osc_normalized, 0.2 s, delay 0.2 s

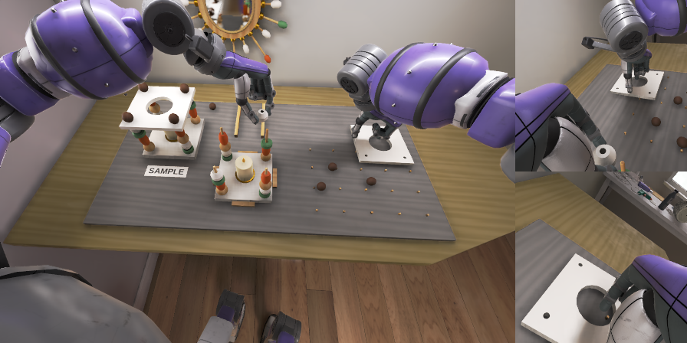R 606 -134 59, 1 0 -100, 29 -96 0, 33, tips 15 13 125, 15 80 126, 6 44 74, -10 40 66. L 464 131 176, -21 -35 -91, -87 50 0, 11, tips 15 -28 124, 15 -64 125, 7 -45 63, -11 -43 56. Base. Head 20 59. Camera 144 23 493, 48 18 -86, 34 -94 0

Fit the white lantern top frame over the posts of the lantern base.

[0.002, 0.005, -0.065, 0.000, 0.000, 0.000, 0.43, 0.000, 0.031, 0.000, 0.000, -0.032, 0.000, 0.000, 0.000, 0.000, 0.000, 0.000, 0.000, -0.018, -0.021, -0.026, -0.011, -0.005, 0.000, 1.00, 0.000, 0.000, 0.000, 0.000, 0.000, 0.000, 0.000, 0.000, 0.000, 0.000, 0.000, 0.000, 0.000, 0.000, 0.000, 0.000, 0.000]
